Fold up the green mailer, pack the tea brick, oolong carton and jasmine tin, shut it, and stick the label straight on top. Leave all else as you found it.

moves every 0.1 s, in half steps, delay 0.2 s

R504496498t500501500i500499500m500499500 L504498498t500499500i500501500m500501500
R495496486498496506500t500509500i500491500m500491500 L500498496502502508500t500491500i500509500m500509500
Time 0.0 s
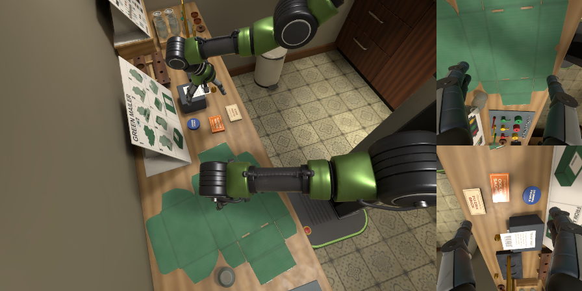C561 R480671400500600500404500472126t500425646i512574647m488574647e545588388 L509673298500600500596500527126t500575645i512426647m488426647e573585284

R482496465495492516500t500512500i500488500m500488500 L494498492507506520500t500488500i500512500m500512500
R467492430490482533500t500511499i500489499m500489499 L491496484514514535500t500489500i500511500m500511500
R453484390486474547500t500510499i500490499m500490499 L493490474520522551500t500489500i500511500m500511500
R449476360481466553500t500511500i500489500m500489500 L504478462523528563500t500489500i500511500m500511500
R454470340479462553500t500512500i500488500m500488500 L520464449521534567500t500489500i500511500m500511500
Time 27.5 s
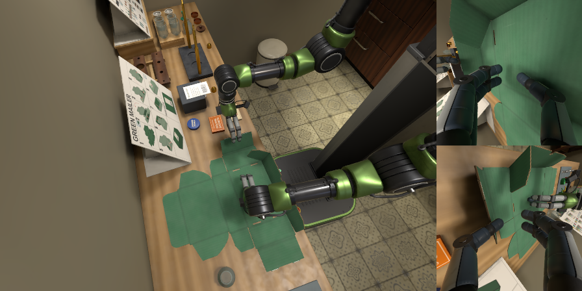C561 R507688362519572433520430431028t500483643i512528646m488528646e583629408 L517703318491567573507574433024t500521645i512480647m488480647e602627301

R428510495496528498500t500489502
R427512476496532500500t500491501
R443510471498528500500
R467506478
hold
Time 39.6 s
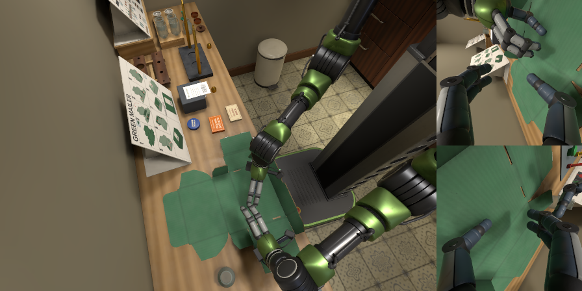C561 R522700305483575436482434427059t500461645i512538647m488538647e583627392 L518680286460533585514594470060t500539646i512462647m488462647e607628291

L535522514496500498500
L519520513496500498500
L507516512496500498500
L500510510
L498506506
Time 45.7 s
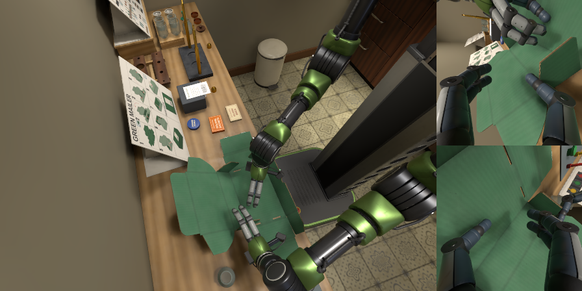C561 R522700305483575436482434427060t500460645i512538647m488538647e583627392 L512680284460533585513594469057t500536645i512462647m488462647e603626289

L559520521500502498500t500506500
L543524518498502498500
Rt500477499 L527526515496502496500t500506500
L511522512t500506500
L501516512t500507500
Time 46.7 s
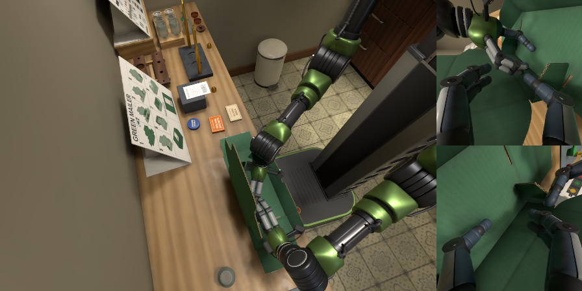C561 R522700305483575436482434427060t500461646i512538647m488538647e583627392 L524683290463536585514593466055t500534645i512462647m488462647e612629295

hold
R504514504 Lt500516500
R504498504 Lt500517500
R504482504 Lt500518500
R504468506t500479498 Lt500519500
R503458516498496500500t500485498 Lt500520500
R501448530496490500500t500495499 Lt500521500
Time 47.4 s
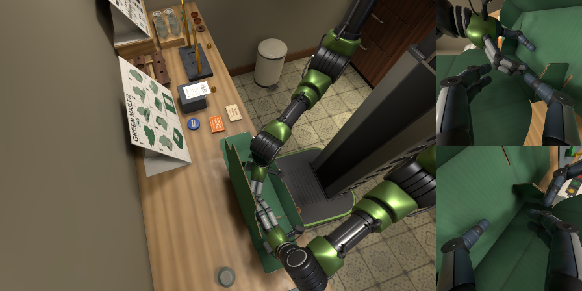C561 R523698305483575436482433428071t500450646i512538647m488538647e583627393 L524683290463536585514593467055t500535645i512462647m488462647e612629295

R500434550496482500500t500514501
R501420570494474500500t500519501 Lt500522499
R496420590494468500500t500517500 Lt500522499
R487436607494464500500 Lt500523499
R476460619496462500500t500504500 Lt500523499
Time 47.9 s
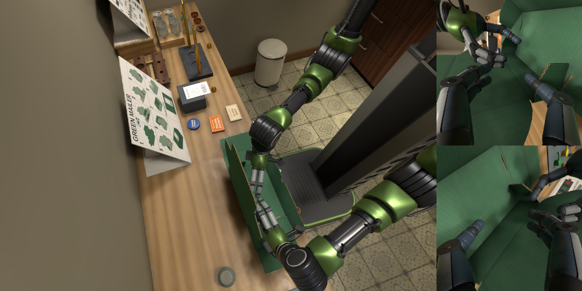C561 R523685314490573432490432428066t500454646i512538647m488538647e588629401 L524683290463536585514593467057t500536645i512462647m488462647e612629295

R466482630496460500500 Lt500523499
R462500634498462500500 Lt500524499
R460512634498468500500
R460524634498476500500 Lt500524498
R460534634498482500500 Lt500525498
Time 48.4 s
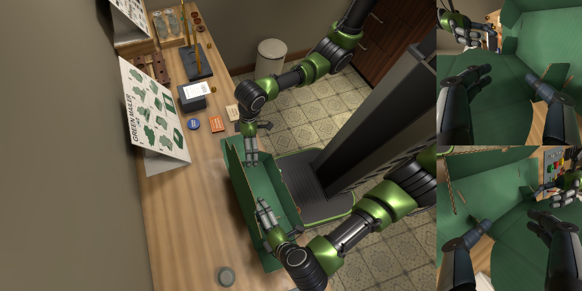C561 R518678339509571430509429430060t500460646i512538647m488538647e590630407 L524683290463537585514593466058t500537645i512462647m488462647e612629295

R462546626498486498500
R467560614496490498500
R472572589492494498500 Lt500525498
R481582565488498499500
R488578539486500497500
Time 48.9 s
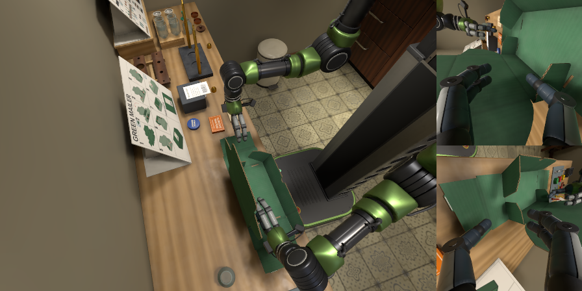C561 R511687366518568429517427434060t500460646i512538647m488538647e587630410 L524683290463537585514593466059t500538645i512462647m488462647e612629295

R497562516488502497500 Lt500525498
R502538492488502497500 Lt500526498
R513516469488500497500
R524496457488500497500
R538476454486500497500
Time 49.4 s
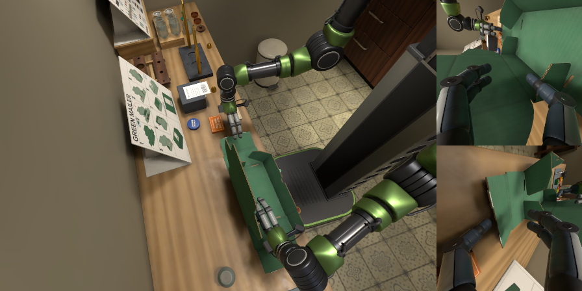C561 R509700371520560423515420442060t500460646i512538647m488538647e583629410 L524683290463537585514593466059t500538645i512462647m488462647e612629295

R548456456484500495500
R552434459480500495500 Lt500527498
R550422456478500493500t500501500
R539416446474500493500
R531422434468500492500t500502500
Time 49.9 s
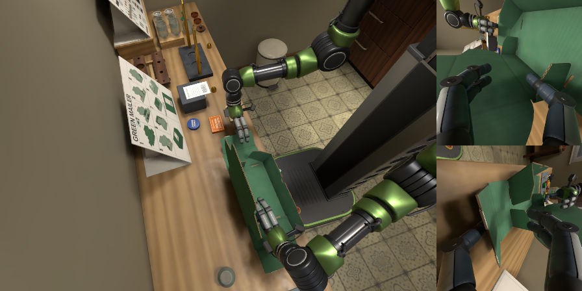C561 R517692362522551416513414451061t500459646i512538647m488538647e592630411 L524683290463537585514593466059t500538645i512462647m488462647e612629295

R526434425463500490500
R524450421459500488500t500503500 Lt500526497
R524468423459500488500
R519484437463500490500t500501500
R512492457474500493500
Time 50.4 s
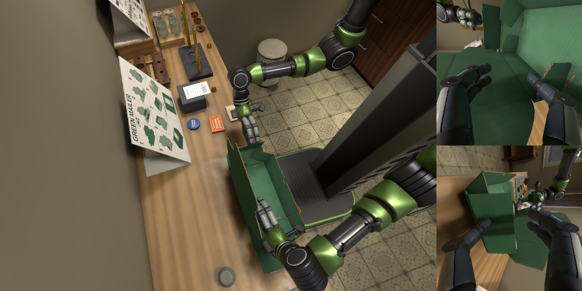C561 R524677348524529407507404472059t500462645i512538647m488538647e595630411 L524682290463537585514593466060t500540646i512462647m488462647e612629295

R507498478
R503500488t500499500
hold
Rt500498500
hold
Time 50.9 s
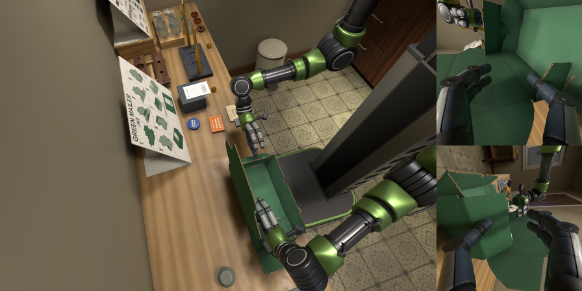C561 R526675342525514404504401486058t500462645i512538647m488538647e595630411 L524682290463537585514593466060t500540645i512462647m488462647e612629295

Lt500525498
R500502500t500498500
R500510506494502498500
R501520516490506496500t500497501
R503538526482510495500
R505552530478516495500
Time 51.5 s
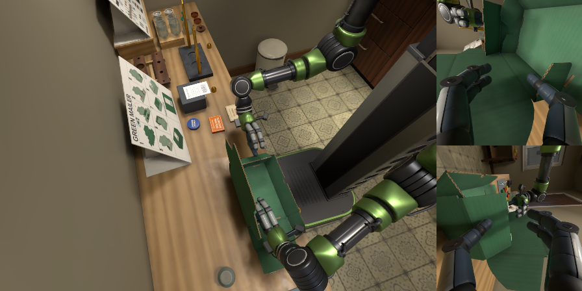C561 R526676342524513404503401488058t500462645i512538647m488538647e595630411 L524682290463537585514593466060t500540645i512462647m488462647e612629295

R511560523484522497500t500496500
R517560513498526496500t500493500
R522550499516530493500t500491501
R524532493531532488500
R522514495535532478500t500501500
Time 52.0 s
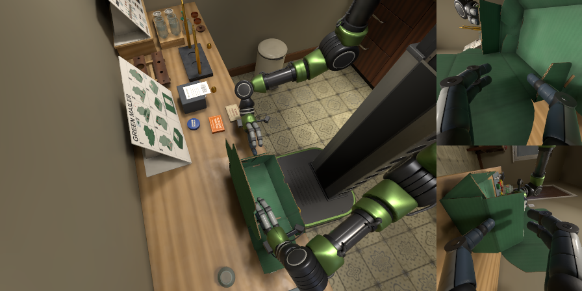C561 R528686347512503401499400497059t500461645i512538647m488538647e600631412 L524682290463537585514593466060t500540645i512462647m488462647e612629295

R522504499533532468500
R520498503528534463500 Lt500524498
R520496507526534459500
R520498507524532455500
R520500507524532453500
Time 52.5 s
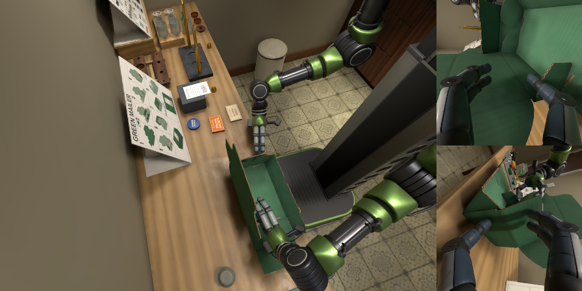C561 R532689347492525404478405477060t500460646i512538647m488538647e612629415 L524682290463537585514593466060t500540645i512462647m488462647e612629295

R522504505520532453500
R522506503518534453500
R522510503518534451500
R522510503516532453500
R520510503514528457500
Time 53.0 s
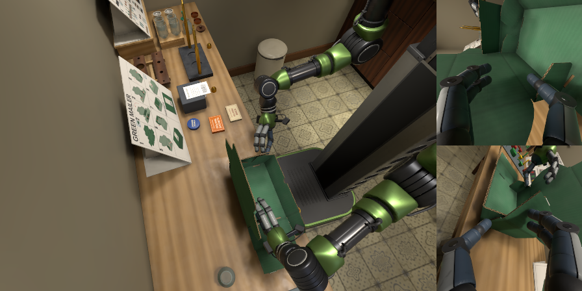C561 R536689348481544412443422474060t500460646i512538646m488538647e616629417 L524682290463537585514593466060t500540645i512462647m488462647e612629295

R518510501508524464500
R514508497495522472500
R510506492479520479500
R507506488465522484500
R505506486457522486500i500498500
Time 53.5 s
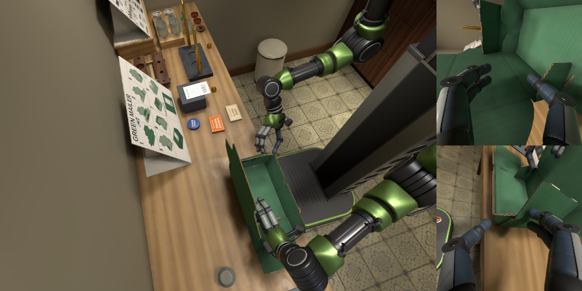C561 R540691349478553418420442484061t500460646i512539646m488538647e617629418 L524682290463537585514593466060t500540645i512462647m488462647e612629295

R503506486462516494500
R497504488470508505500 Lt500523499
R490502490477500523500
R482500491480494537500
R478500491480488549500 Lt500523498
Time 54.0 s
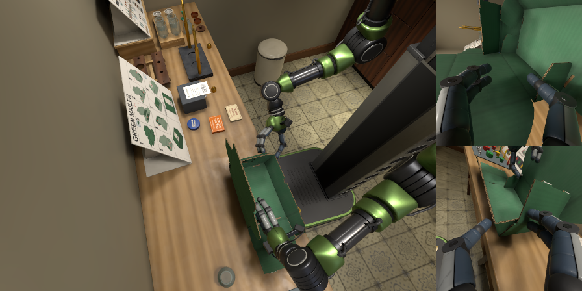C561 R541692346471533410417445507060t500460646i512538646m488538647e618628417 L524682290463537585514593466060t500539646i512462647m488462647e612629295

R475500489483488553500
R478502491484488549500
R482502493488492539500t500501500
R488502495493494524500
hold
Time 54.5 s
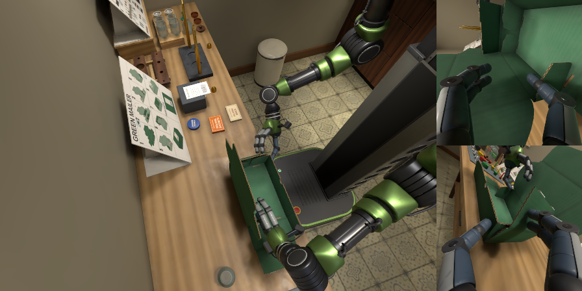C561 R537691344471510405438422511060t500460646i512538646m488538647e615629415 L524683290463537585514593466060t500539646i512462647m488462647e612629295

Ri500500501
hold
hold
R498502496508500500500
R498502492520498499500
R497504486534496496500
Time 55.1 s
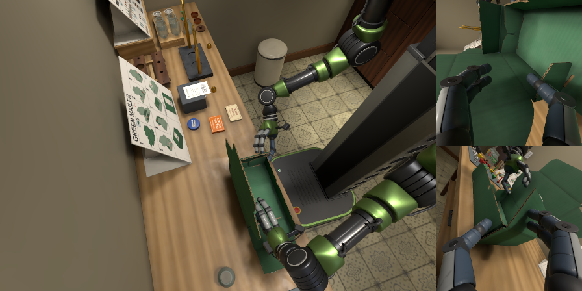C561 R536691344472506404444418511060t500461646i512538647m488538647e614629415 L524683290463537585514593466060t500539646i512462647m488462647e612629295

R495504482548496496500i500499499
R493506480556498491500
R493506480560502489500
R491506480559506487500
R491508480559510487500
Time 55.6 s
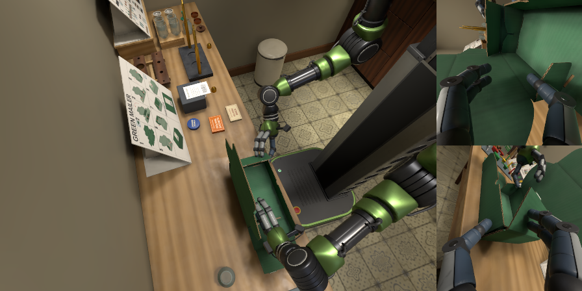C561 R536692342475533409441420488060t500461646i512538646m488539646e614629418 L524683290463537585514593466060t500539646i512462647m488462647e612629295

R489508481559512485500
R489512481559514485500m500495500
R489514483557516481500t500501499m500497500
R487518485555518479500t500505499i500497500m500495500
R487520487553518477500t500507500i500496500m500494501
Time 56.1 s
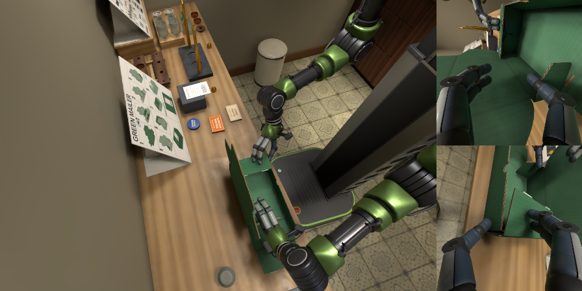C561 R534694339474568431433436463063t500460645i512537646m488543646e606630417 L524682290463537585514593466060t500539646i512462647m488462647e612629295

R488522491547518480500t500506500
R490520492535514484500
R492516496521508489500m500493500 Lt500523497
Rt500503500m500495500
Rt500502500i500501500m500496500
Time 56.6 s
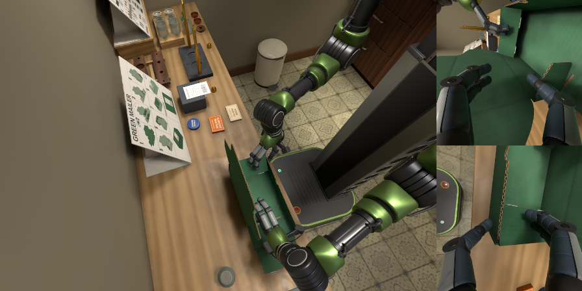C561 R533697337477588459421458455058t500463645i512534646m488543646e595630408 L524682289463537585514593466060t500539646i512462647m488462647e612629295

Rt500501500i500502500m500497500 Lt500523498
R494506500502502500500t500500501m500498500
Ri500502500
hold
R496506502 Lt500523499
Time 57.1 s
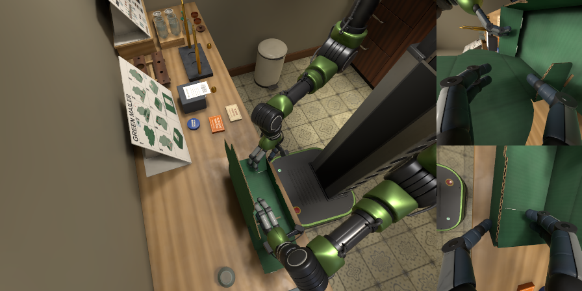C561 R533697337479590461420461454060t500461645i512535646m488542646e594630407 L524683289463537585514593466060t500539645i512462647m488462647e612629295

R498506504500496500500t500503499i500499500m500498500
R498508506502488500500t500505499m500497500
R501510512502474502500
R501512518504460504500t500503500
R501514522504448506500t500502500m500497500
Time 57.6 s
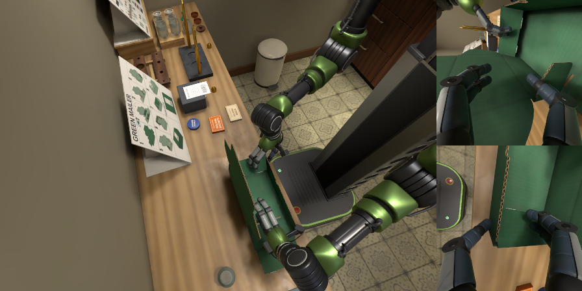C561 R533698337480590460424461449060t500462645i512535646m488542646e594630407 L524683289463537585514593466060t500539645i512462647m488462647e612629295

R499514522504442508500t500501500i500501500m500498500 Lt500524499
R495514520502440508500t500499500
R491514516502440510500
R487514515500440510500t500501500
R487514513503440512500t500504500i500499500m500494501
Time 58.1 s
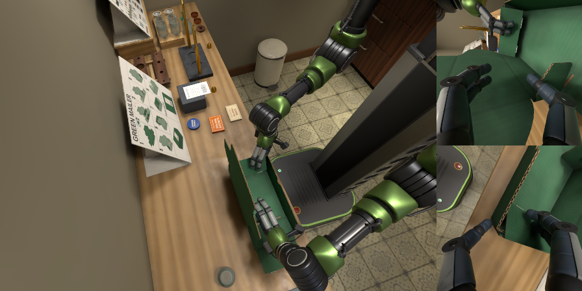C561 R533700341492589456451458423061t500462645i512536646m488544646e593630407 L524682290463537585514593466060t500539645i512462647m488462647e612629295

R486512511503440514500t500499500i500502500m500492500 Lt500524499
R486512509505440514500m500491500
R488510509505448512500m500490500
R490508508504458510500m500490500
R494508506502472506500m500490500
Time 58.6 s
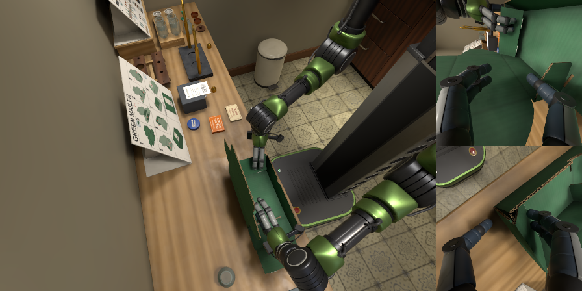C561 R530702343503589455491456411061t500461645i512537646m488542646e592630406 L524683289463537585514593466060t500539646i512462647m488462647e612629295

R498506506m500490500
Rm500490500
Rm500490500
Rm500490500
hold
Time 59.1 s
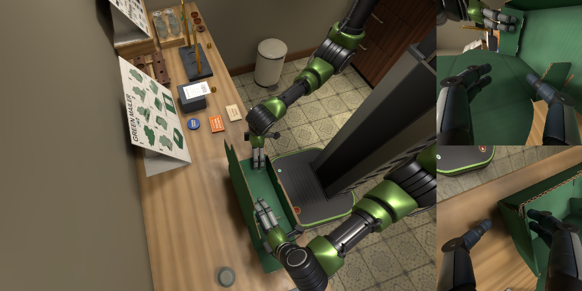C561 R529702343506590456504456410060t500461645i512538646m488540647e592630406 L524683289463537585514593466059t500539646i512462647m488462647e612629295

Rm500490499
R502504504502500500500t500505500i500495500m500496499 Lt500525498
R502502502506498500500t500512500i500488500m500499499
R500500502508496502500t500512500i500488500 L502516504
R500498500512492503500t500501500i500499500m500496500
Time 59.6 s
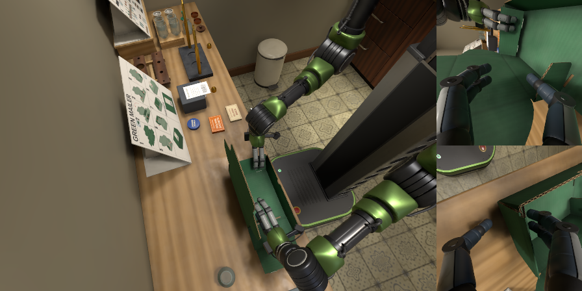C561 R529702343506590457504457410054t500466645i512535647m488540647e592630406 L524683289463537585514593466060t500539646i512462647m488462647e612629295

R498498500514490505500t500503498i500494498m500490499 L502514504
R498496500518486505500t500511496i500487497m500484498
R498496498518486505500t500516494i500483496m500482497 L502512504
R498496500518486505500t500512496m500484497
R500498502518488505500t500513496i500480495m500479495 L502512504
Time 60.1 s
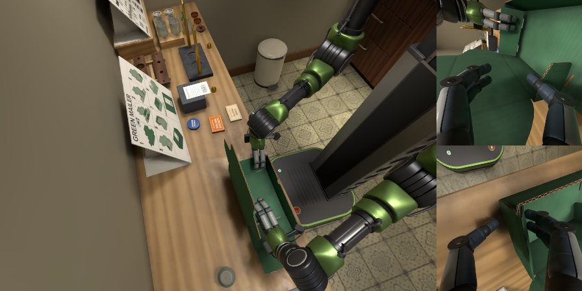C561 R529701342506594466513466407034t500480642i512530646m488533646e590630403 L524682289463537585514593466060t500539646i512462647m488462647e612629295

R500498502516490505500i500481496m500480496 L502512504
R502500502514492503500t500506499
R502502500512494503500t500501501i500490498m500491498 L502512504
R502504500510496502500t500496503i500496500m500498500
R504506498510498502500t500492504i500500501m500501501 Lt500522498
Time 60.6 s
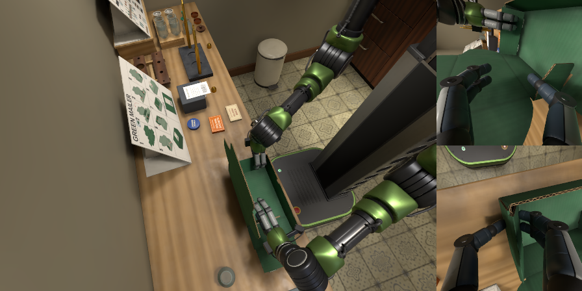C561 R529701342505597477520476405019t500487640i512522645m488523645e588629400 L524682290463537585514593466062t500541646i512462647m488462647e612629295

R504506496510498502500t500492503m500502501
R504506496510498504500t500494502 Lt500521498
R504506496510498504500t500493501i500502500 Lt500520498
R502506496508498502500t500495501i500502500
R502504496506498502500i500502500
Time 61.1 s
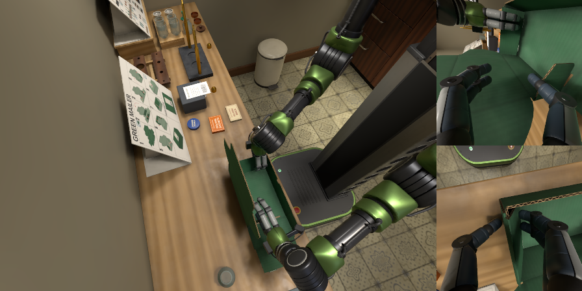C561 R529701341503599483522483404030t500477645i512524647m488525646e587629398 L524682290463537585514593466062t500541646i512462647m488462647e612629295

Lt500519498
Rm500499501
Lt500519498
Ri500499500 Lt500518498
Rm500498500
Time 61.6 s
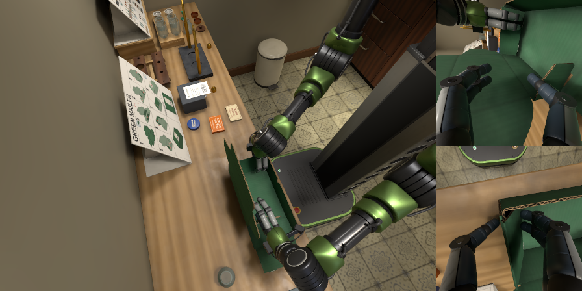C561 R529702341503599486523486404035t500474645i512526647m488526647e586628396 L524682290463537585514593466061t500540645i512462647m488462647e612629295

Rm500497499
R500502498t500504500i500495500m500498499 Lt500518499
R502504494502500500500
R503504488t500504500i500499500
R505506484504500500500t500504500i500501500 Lt500517499
R505506484t500505499i500496499m500496499
Rt500514495i500488497m500490497
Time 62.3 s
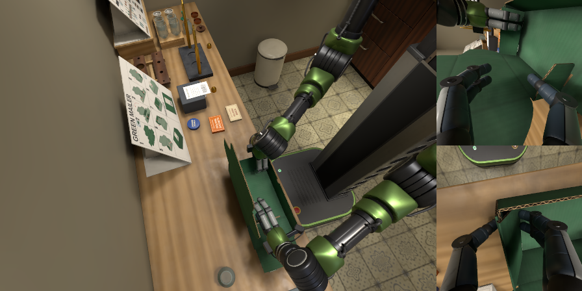C561 R530702339503599487523487404031t500476646i512524647m488525646e585628395 L524682290463537585514593466061t500540645i512462647m488462647e612629295

R503504488t500523490i500483494m500485495 L502512502
Rt500525490m500486496 Lt500516500
Ri500486495
R500498494t500520492
hold
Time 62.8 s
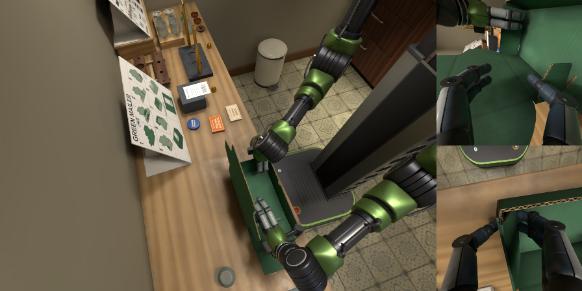C561 R530703338503599489523488403021t500481643i512518645m488519645e585628394 L523682290463537585514593466061t500540645i512462647m488462647e612629295

Rm500489496 Lt500515500
hold
R498498496
R498498498
R498498500 Lt500515500
R498498502
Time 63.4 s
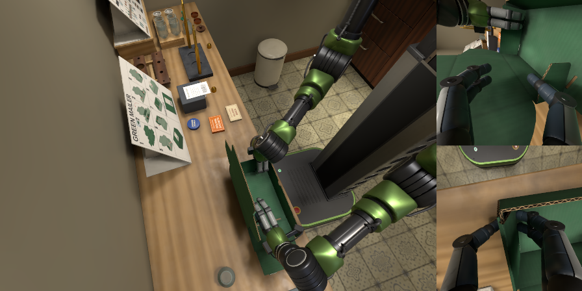C561 R530703338503599489523488403020t500482643i512518646m488519645e585628394 L523682289463537585514593466061t500540646i512462647m488462647e612629295

R496498502t500517493i500486495m500488496
R496498504 Lt500515500
R496498504
R496498506 Lt500514499
R498500508t500516494i500484494m500486495
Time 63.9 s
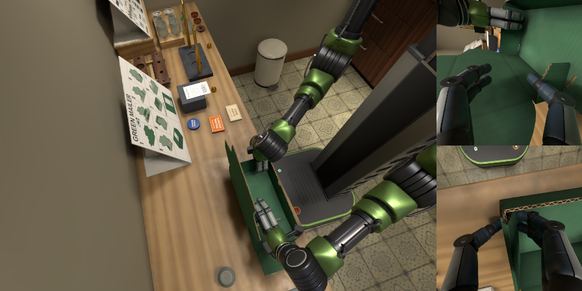C561 R530703339503599488523488404017t500484643i512518646m488519645e585628394 L523682289463537585514593466060t500540646i512462647m488462647e612629295

R498500508
R498500508t500514495i500483494m500485495
hold
R500498506m500484494
hold
